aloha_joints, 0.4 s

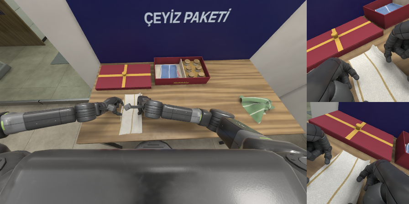R joints 39 16 -78 115 9 -80 84, 336 91 50, -6 32 -95, 99 13 -2, 32, tips 15 15 124, 15 79 125, 6 43 74, -10 40 66, -21 39 60. L joints 56 72 -97 132 15 -44 95, 332 197 50, -2 -32 -95, -100 3 2, 32, tips 15 -15 124, 15 -79 125, 6 -43 74, -10 -40 66, -22 -39 59. Torso joints 342. Base. Head 0 60. Camera 63 2 616, 49 0 -87, 0 -100 0
[0.972, 1.249, -1.691, 2.299, 0.254, -0.774, 1.657, 0.33, 0.015, -0.015, 0.124, 0.015, -0.079, 0.125, 0.006, -0.043, 0.074, -0.010, -0.040, 0.066, -0.022, -0.039, 0.059, 0.677, 0.281, -1.354, 2.001, 0.165, -1.403, 1.475, 0.33, 0.015, 0.015, 0.124, 0.015, 0.079, 0.125, 0.006, 0.043, 0.074, -0.010, 0.040, 0.066, -0.021, 0.039, 0.060, 0.342, 0.000, 0.000, 0.000, 0.000, 1.046]

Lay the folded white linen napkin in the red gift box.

[0.957, 1.213, -1.734, 2.258, 0.171, -0.765, 1.727, 0.33, 0.016, -0.015, 0.124, 0.015, -0.078, 0.125, 0.006, -0.044, 0.073, -0.010, -0.040, 0.066, -0.021, -0.039, 0.059, 0.650, 0.280, -1.368, 1.958, 0.133, -1.355, 1.484, 0.33, 0.015, 0.015, 0.124, 0.015, 0.079, 0.125, 0.006, 0.044, 0.074, -0.010, 0.040, 0.066, -0.021, 0.039, 0.059, 0.342, 0.000, 0.000, 0.000, 0.000, 1.046]
